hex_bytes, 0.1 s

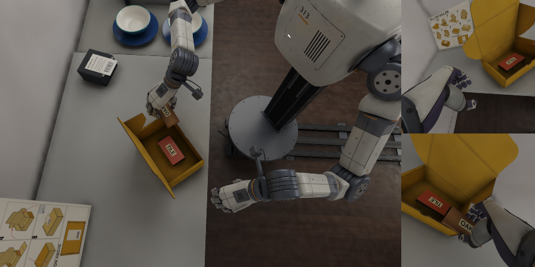R -119 818 369, 0 100 0, -82 0 -57, 44, tips 16 16 124, 20 75 125, 4 75 125, -13 74 121, -27 71 109. L 89 787 89, -11 97 24, 90 0 43, 40, tips 15 -20 125, 21 -74 125, 4 -74 126, -12 -75 122, -27 -77 109. Base. Camera 1728, 1 95 33, 100 -1 0

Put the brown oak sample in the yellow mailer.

92286481D800800800B208008008008008008008008008008077F37FC800800800800800800800800800974800800800800800800800800800800800800800800800800800800
